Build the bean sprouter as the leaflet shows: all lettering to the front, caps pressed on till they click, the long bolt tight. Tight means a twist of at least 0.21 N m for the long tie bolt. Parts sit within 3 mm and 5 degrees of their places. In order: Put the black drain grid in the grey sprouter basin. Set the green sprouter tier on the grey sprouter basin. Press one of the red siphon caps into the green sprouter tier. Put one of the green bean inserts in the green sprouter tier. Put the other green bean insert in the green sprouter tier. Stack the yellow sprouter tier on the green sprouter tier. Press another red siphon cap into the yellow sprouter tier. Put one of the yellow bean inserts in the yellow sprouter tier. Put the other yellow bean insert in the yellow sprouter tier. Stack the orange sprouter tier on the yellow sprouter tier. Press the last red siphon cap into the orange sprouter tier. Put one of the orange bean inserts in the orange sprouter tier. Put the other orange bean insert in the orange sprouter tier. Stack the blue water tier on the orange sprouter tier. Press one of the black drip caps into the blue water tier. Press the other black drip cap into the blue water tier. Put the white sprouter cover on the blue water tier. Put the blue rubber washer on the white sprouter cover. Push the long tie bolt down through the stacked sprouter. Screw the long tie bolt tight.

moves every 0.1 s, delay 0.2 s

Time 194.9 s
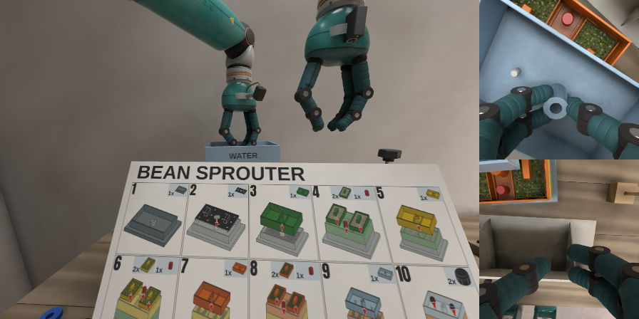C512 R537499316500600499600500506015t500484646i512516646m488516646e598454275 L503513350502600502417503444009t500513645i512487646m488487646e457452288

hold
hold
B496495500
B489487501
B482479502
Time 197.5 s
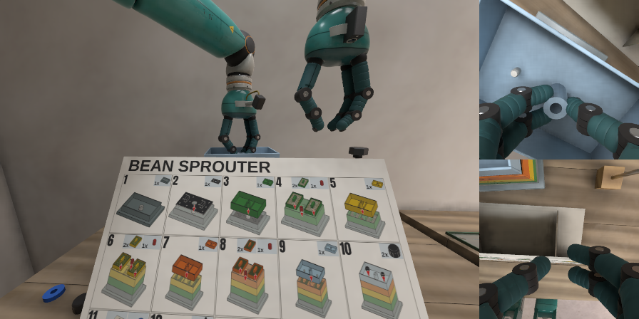C512 R537499316500600499600500506015t500484646i512516646m488516646e598454275 L503517350501600502415502447009t500513645i512487646m488487646e456454289

L500509500
L500508500
hold
hold
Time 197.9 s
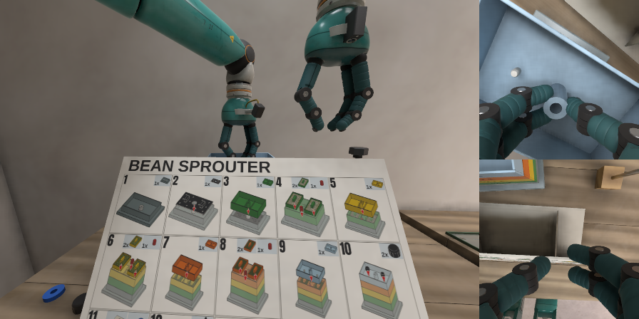C512 R537499316500600499600500506015t500484646i512516646m488516646e598454275 L503521350501600502415502448009t500513645i512487646m488487646e456456289

hold
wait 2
L499501499
hold
hold
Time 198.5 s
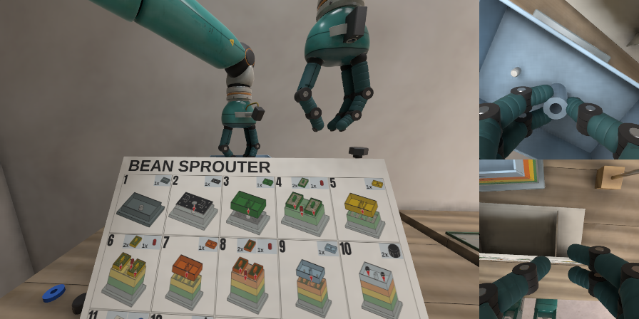C512 R537499316500600499600500506015t500484646i512516646m488516646e598454275 L503523350501600502415502448009t500513645i512487646m488487646e456456290

hold
L500501499t500489495i500510496m500510496
Lt500500501i500501500m500501500
Lt500501500i500499500m500499500
Lt500503500i500498500m500498500
Lt500503499i500497499m500497499
Lt500506500i500495500m500494500
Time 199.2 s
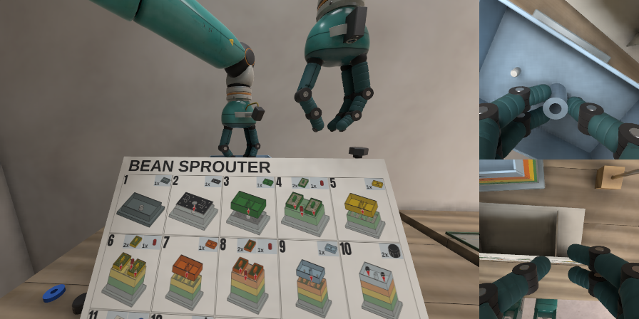C512 R537499316500600499600500506015t500484646i512516646m488516646e598454275 L502523350501600503415502448013t500515646i512484647m488485647e455456290

Li500494500m500494500
Lt500504500i500497500
Lt500502500m500499500
hold
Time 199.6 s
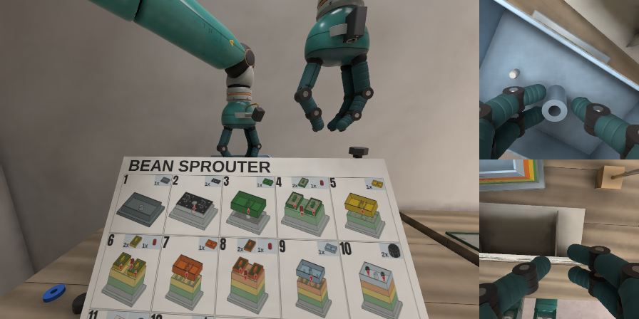C512 R537499316500600499600500506015t500484646i512516646m488516646e598454275 L502523349501600502415502448024t500520645i512479646m488479646e455456290

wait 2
R491501493500499500500t500491499i500508500m500508500 L500489500
R480504486500498500500t500488499i500512500m500512500 L498478500
R470508479500497500500t500490500 L488472497
R464514475500496500500 L475474493499500500500
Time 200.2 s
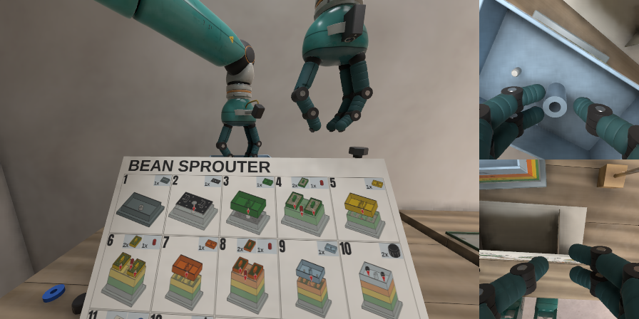C512 R535500314500600499600500507022t500479645i512519646m488519646e598454275 L502520349501600502415502448026t500522645i512479646m488479646e455455289

R461519473500496500500 L462480489
R461523473500495500500t500499500 L454486487
R462526474500495500500 L449493486499500500500
R463527474500496500500 L449498486
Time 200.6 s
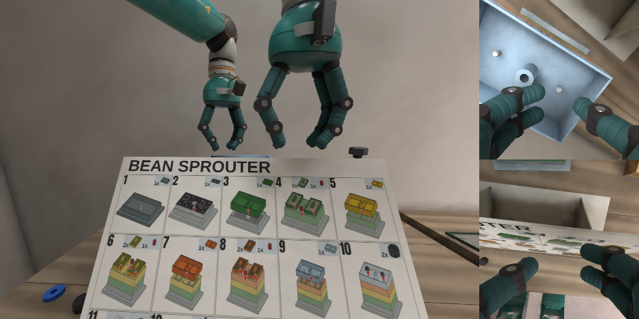C512 R519506304501600500599499512038t500472646i512527646m488527646e591455279 L490510346501600502415502448026t500522645i512479646m488479646e444447288

R464528475499496501500 L450507486
R465530476499495501500 L453514486
R466531476500495500500 L461526489499500500500
R466531476500496500500 L471534492498500501500
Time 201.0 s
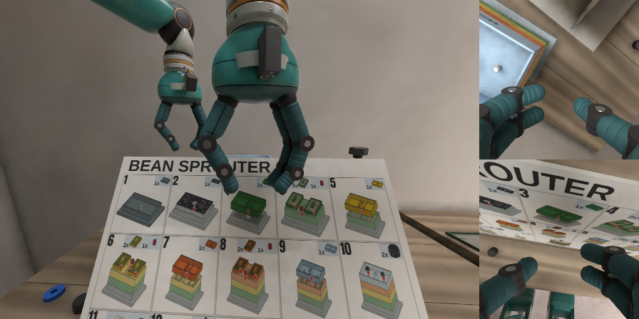C512 R504518293501600499598500519039t500472645i512527646m488527646e579461284 L468511340501600501415502448026t500522645i512479646m488479646e422441283

R466532476500496501500 L482533495
R467533477500495501500 L492525498
R468533477500495500500 L498514499
R468533477500496500500
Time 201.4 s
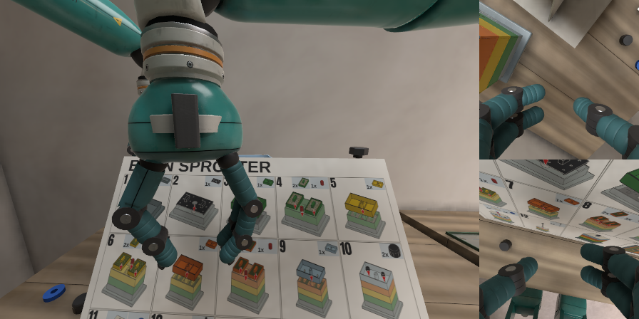C512 R489532282501600499597499526039t500472645i512527646m488527646e565468287 L457524337500600500415500448026t500522645i512479646m488479646e411445281

R468534477500496501500
R468535478500495501500
R470534479501495501500
R473531481501496501500
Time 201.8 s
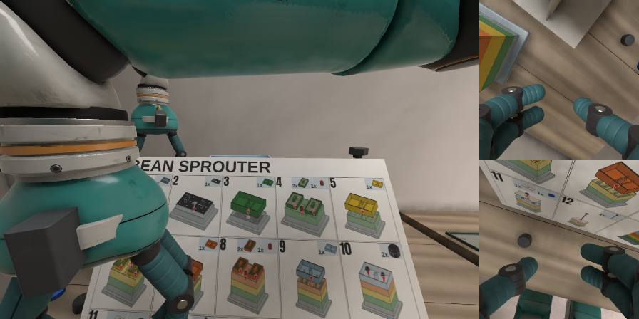C512 R475547272501600499595499532039t500472645i512527646m488528646e550477287 L457526337500600500415500448026t500522645i512479646m488479646e411447281

R479525485500497500500 L500500500
R486518490500498500500
R494510495
R498503499
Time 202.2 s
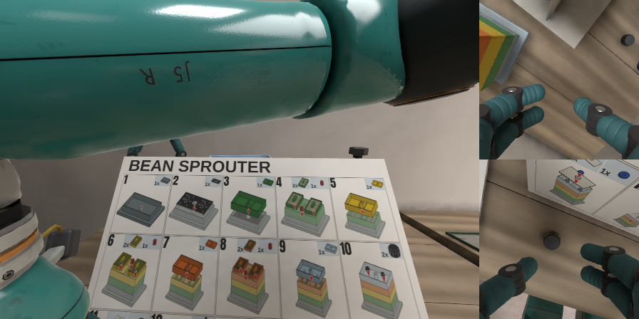C512 R465559265501600500593499538039t500472645i512527646m488527646e536485283 L457526337500600500415500448026t500522645i512479646m488479646e411447281

hold
hold
R499507500
R498514501
R499518501
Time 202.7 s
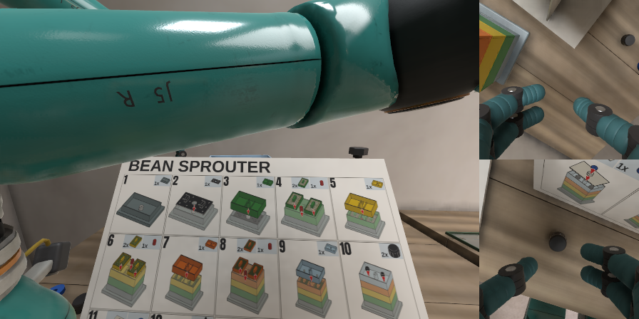C512 R464561264501600500592499538039t500472645i512527646m488527646e534486282 L457526337500600500415500448026t500522645i512479646m488479646e411447281

R500518501t500504500i500496500m500496500
R500518500500500501500t500505500
R500518500t500505500i500495500m500496500
R499515500t500505500i500496500m500496500
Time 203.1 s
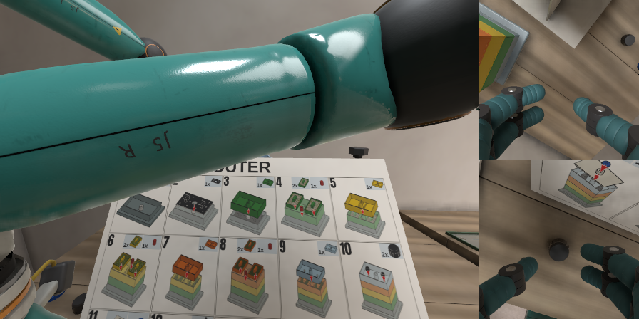C512 R463568264501600500592499538037t500472645i512527646m488527646e534490281 L457526337500600500415500448026t500522645i512479646m488479646e411447281

R500512500t500505500i500496500m500496500
R500507500t500505500i500496500m500496500
Rt500505500i500496500m500496500
Rt500505500i500496500m500496500
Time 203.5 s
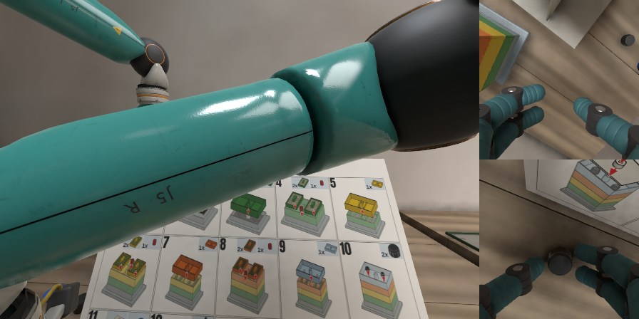C512 R463574264500600500592500538025t500479645i512521646m488522646e533494280 L457526337500600500415500448026t500522645i512479646m488479646e411447281

Rt500505500i500496500m500496500
Rt500499500i500496500m500501500
Rt500499500i500496500
Rt500503499i500499500m500499500
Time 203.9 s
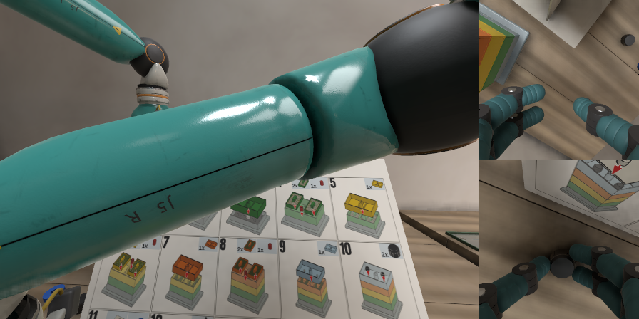C512 R463575264500600500592500538017t500484646i512517646m488519647e533494280 L457526337500600500415500448026t500522645i512479646m488479646e411447281

Rt500508498i500498499m500495499
Rt500511496i500496498m500493498
Rt500508497m500494498
Ri500495498m500493498
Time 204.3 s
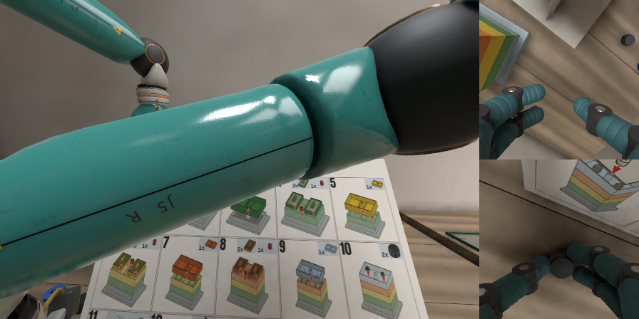C512 R463575264500600500592500538016t500484646i512516647m488519647e533494280 L457526337500600500415500448026t500522645i512479646m488479646e411447281

Rt500507497
hold
Rm500492497
R501498500t500508497i500495498
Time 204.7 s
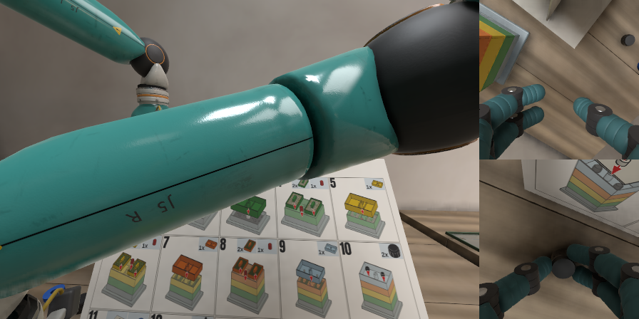C512 R463575264500600500592500538014t500485645i512515646m488519647e533494280 L457526337500600500415500448026t500522645i512479646m488479646e411447281

R502487501500497500500
R504475502500494500500
R511463503500489499500i500495498m500492498
R519456503500486499500t500509497i500494498
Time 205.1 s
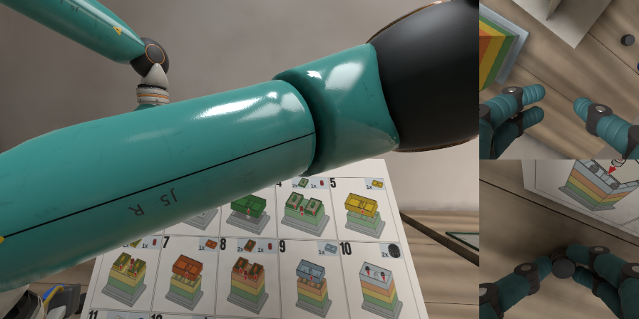C512 R463573264500600500592500540014t500485645i512515646m488519646e534493281 L457526337500600500415500448026t500522645i512479646m488479646e411447281

R527453505500484500500m500491497
R532455507499484500500t500510496m500490497
R535458509499484499500
R537461511500483499500
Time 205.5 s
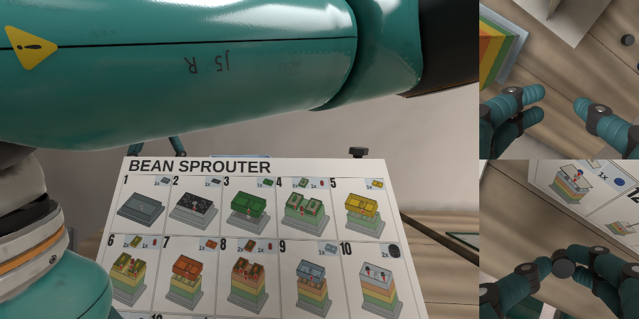C512 R471555266500600501583500556014t500485645i512515646m488519647e542481285 L457526337500600500415500448026t500522645i512479646m488479646e411447281

R539462513500483499500i500493498
R541464514500484499500
R541466517500484499500
R541467519500483499500
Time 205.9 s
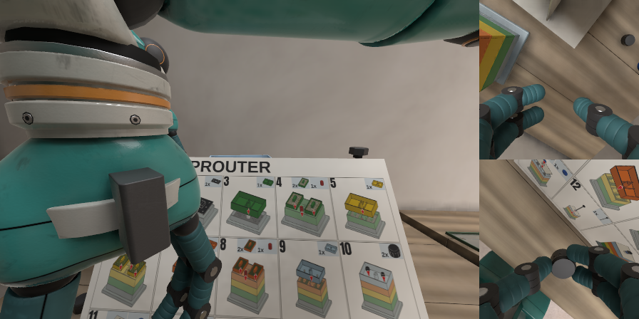C512 R484539270500600500568500573014t500486645i512515646m488519647e559470287 L457526337500600500415500448026t500522645i512479646m488479646e411447281

R540469521499483499500e544481489
R540470523500483500500
R540471526500484500500
R540473527500484499500
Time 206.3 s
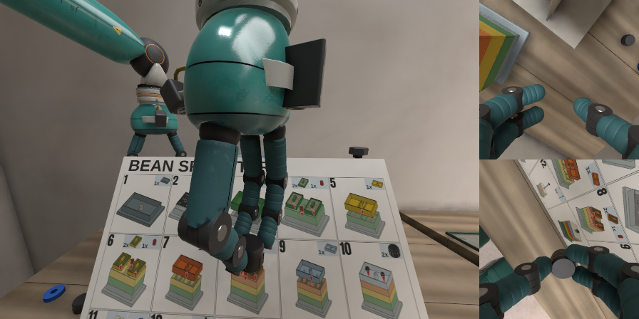C512 R504523279500600500546499589014t500486645i512515646m488519647e579461284 L457526337500600500415500448026t500522645i512479646m488479646e411447281

R539474530500483499500
R538475533500483499500
R537478535500483499500
R536480537501483500500
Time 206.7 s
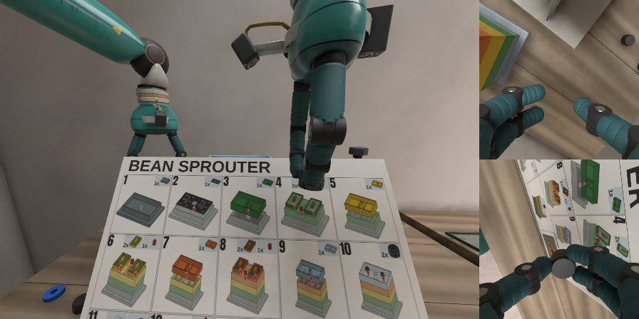C512 R521511291500600501523499597014t500486645i512515646m488519647e595457277 L457526337500600500415500448026t500522645i512479646m488479646e411447281

R536484540501483500500
R535489542501484499500
R531499542501484499500e503502498
R526508539501484500500e501505501
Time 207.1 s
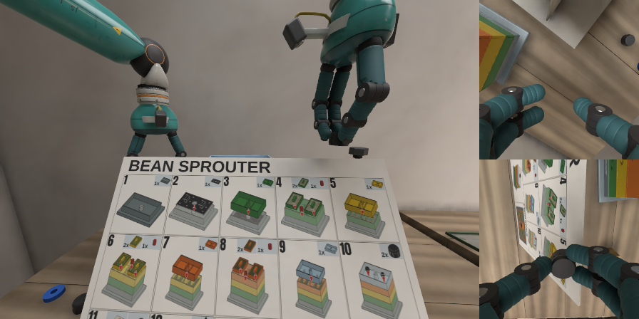C512 R537502307499600501498499600014t500486645i512515646m488519647e603456272 L457526337500600500415500448026t500522645i512479646m488479646e411447281

R518516528501487500500
R511520516500491500500
R504512506501495499500
hold
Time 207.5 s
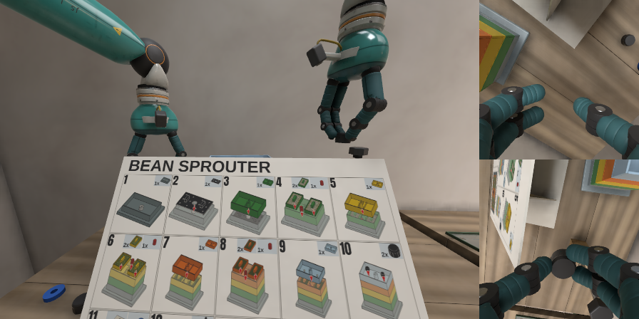C512 R548505323499600501477498597014t500486645i512515646m488519647e604459272 L457526337500600499415500448026t500522645i512479646m488479646e411447281

hold
R500500500
B501500501
B507503511
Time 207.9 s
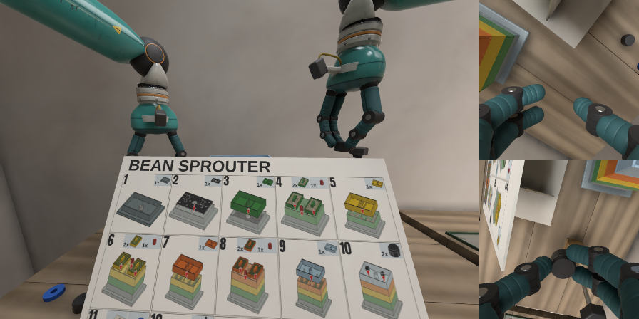C512 R550508324500600502472498596014t500486645i512515646m488519647e605460273 L457526337500600500415500448026t500522645i512479646m488479646e411447281

B517508528
B528513545
B534516554
B535517555
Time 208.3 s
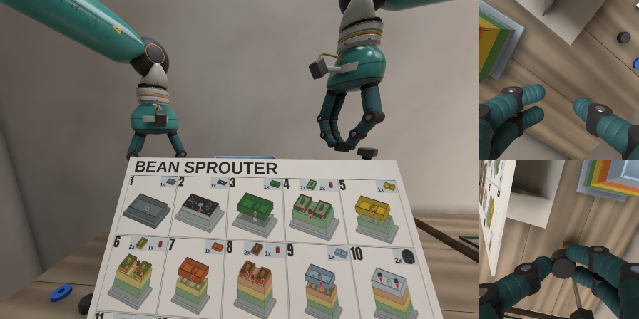C511 R550507324499600503472497596014t500486645i512514646m488519647e604460274 L457525337500600500415500448026t500522645i512479646m488479646e410447282

L500500500 B529514547
B519509531
hold
hold
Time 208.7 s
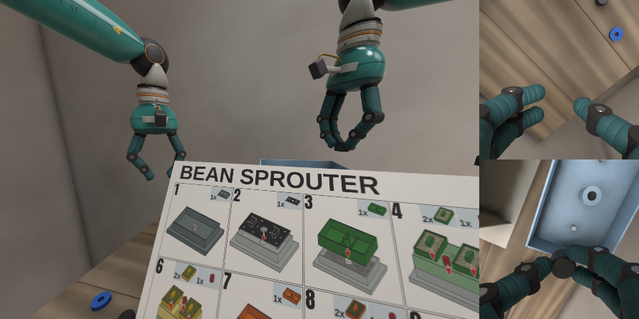C512 R550508324500600502472498596014t500486645i512515646m488519647e605460272 L457526337500600499415500448026t500522645i512479646m488479646e411446280

hold
hold
hold
hold
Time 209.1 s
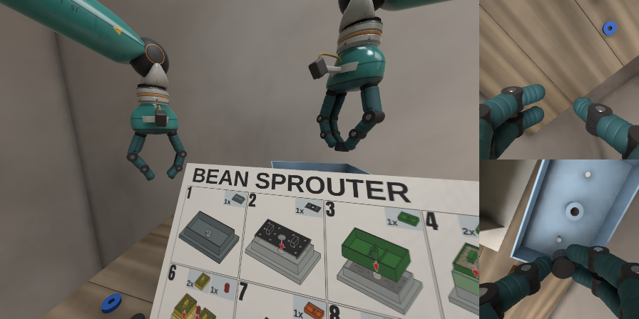C512 R550507324500600502473498596014t500486645i512515646m488519647e604460273 L457526337500600500415500448026t500522645i512479646m488479646e411447282

hold
hold
hold
hold
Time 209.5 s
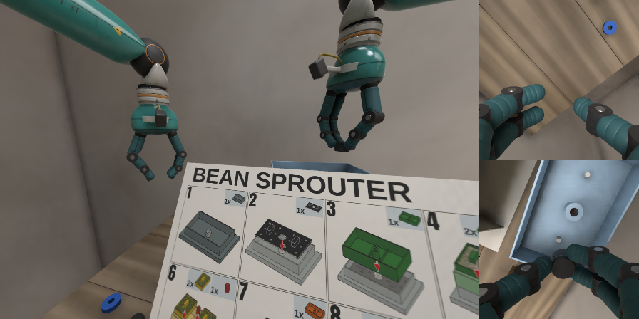C512 R550508324500600502472498596014t500486645i512515646m488519647e605460273 L457526337500600500415500448026t500522645i512479646m488479646e411447281

R501508500
R502515499
R502520499t500509497i500494498m500489496
R501522500500500501500
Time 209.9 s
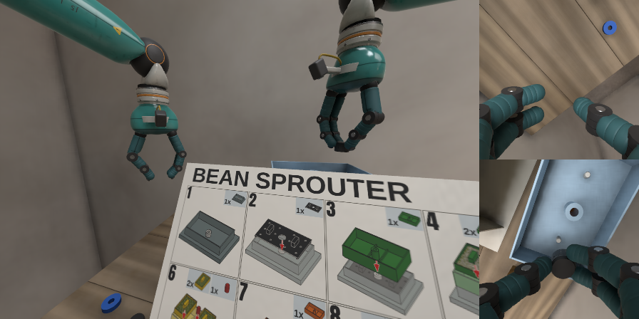C512 R550509324500600502472498596014t500486645i512515646m488519647e605461273 L457526337500600500415500448026t500522645i512479646m488479646e411447281

R500523500
R500522500
R500518500
R500514500
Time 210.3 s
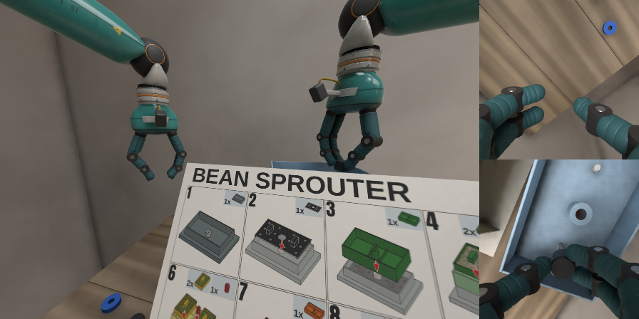C512 R550518324499600502473498596014t500485646i512514646m488518646e606465272 L457526337500600500415500448026t500522645i512479646m488479646e411447281

R500511500
R500509500
R500505500
hold
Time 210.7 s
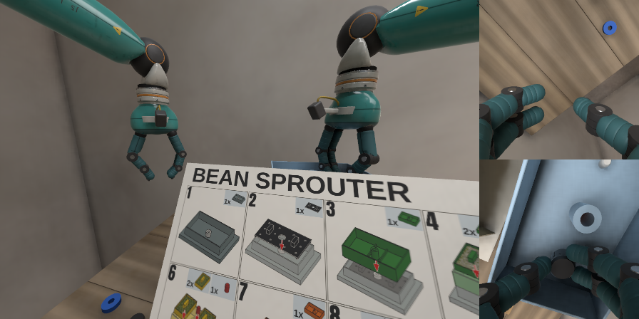C512 R550525324499600502473498596014t500485646i512514646m488518646e607469272 L457526337500600500415500448026t500522645i512479646m488479646e411447281

hold
R500502500t500513495i500492497m500488496
R500504500t500520490i500486494m500482493
R500506500t500524488i500483493m500479492
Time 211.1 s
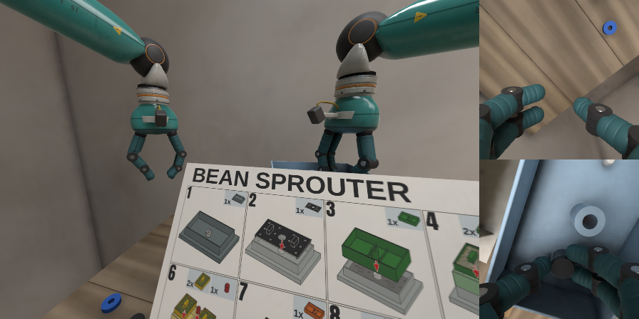C512 R550526324499600502472498596014t500485646i512514646m488518646e607469272 L457526337500600500415500448026t500522645i512479646m488479646e411447281

R500506500m500479491
R500507500m500478491
R500508500
R501508500
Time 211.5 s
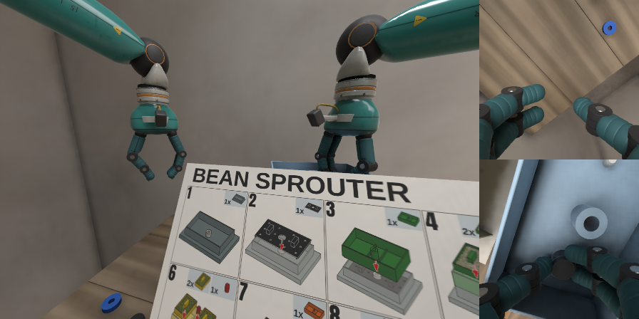C512 R550527324499600503473497596012t500486645i512513645m488518646e607470273 L457526337500600500415500448026t500522645i512479646m488479646e411447282

hold
R501503500
R501499500
R500499500
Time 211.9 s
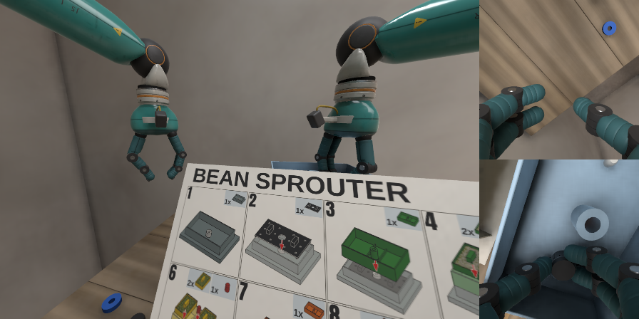C512 R550527324499600503472497596012t500486645i512513645m488518646e607470273 L457526337500600500415500448026t500522645i512479646m488479646e411447282

hold
hold
hold
Rt500518492i500488495m500483494
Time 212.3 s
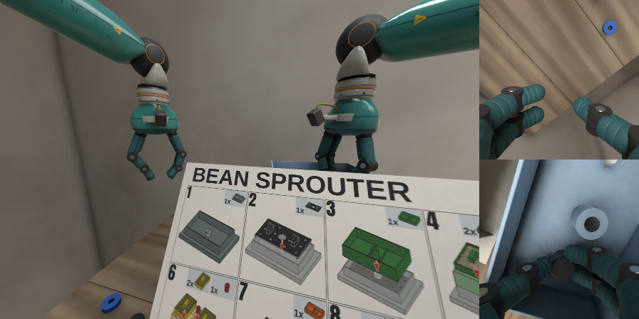C512 R550527324499600502473498596012t500486645i512513646m488518646e607470272 L457526337500600500415500448026t500522645i512479646m488479646e411447281

Rt500506498i500496499m500494499
Rt500499500i500501500m500501500
Rt500498500i500502500m500502500
Rt500497499i500503499m500503499
Rm500503500
Rt500498500i500502500
R501500501i500502500m500501500
Ri500501500m500498500
R500500500m500497500
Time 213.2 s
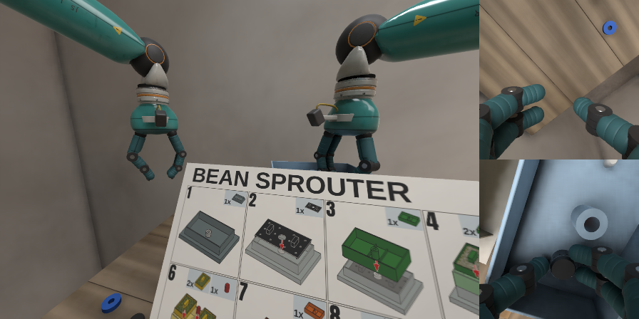C512 R550527324499600502472498596021t500482645i512517645m488522646e607470272 L457526337500600500415500448026t500522645i512479646m488479646e411447281

Rt500498500i500501501
Rt500497500i500502501m500499500
hold
R500498500 L500500499t500505500i500495500m500496500
R500490500 L501501492500504500500t500507500i500493500m500494500
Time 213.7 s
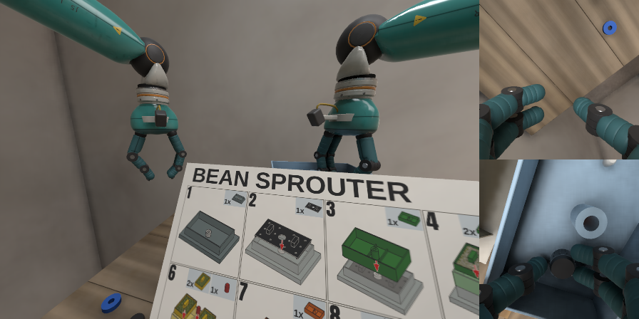C512 R550527324499600502472498596022t500480645i512519646m488520646e607470272 L457526337500600500415500448026t500522645i512479646m488479646e411447281

R500480500 L502503484500508500500
R499472498 L503508477500512500500
R498469494500499500500i500501500 L503513472500515500500
R494470482500496500500 L503518470500517500500
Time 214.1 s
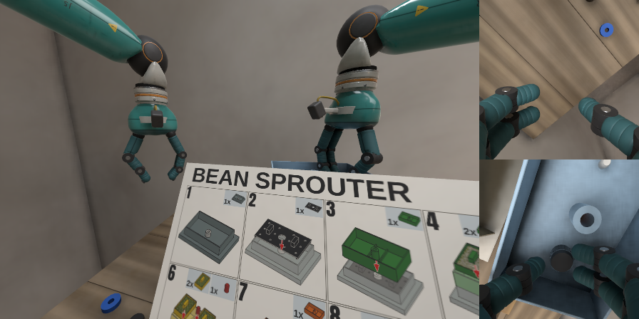C512 R550523324499600502472498596024t500478645i512519646m488520646e607468272 L458527333500600500412500453037t500528645i512474646m488474646e409446280

R489473468499493499500 L503520470500517500500
R486476459499491499500 L504522471500518500500
R485480456499491500500e506485492 L503524472500518499500
R484484454499491500500 L503525472499518499500
